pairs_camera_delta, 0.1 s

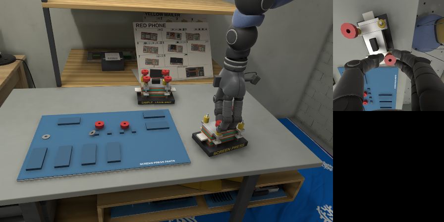R 172 33 746, -7 85 53, 14 53 -83, 22, tips 0 -23 176, 15 18 176, -15 26 178. Base. Camera 522, 7 -85 -52

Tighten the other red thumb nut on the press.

position x=-3 y=-1 z=-1 rotation rx=+0.7 ry=-10.3 rz=-6.3 grip=+12 thumb thumb_x=+0 thumb_y=-6 thumb_z=+0 index index_x=+0 index_y=+10 index_z=+1 middle middle_x=+0 middle_y=+5 middle_z=+0 | base forward=+0 left=+0 turn_left=+0.0
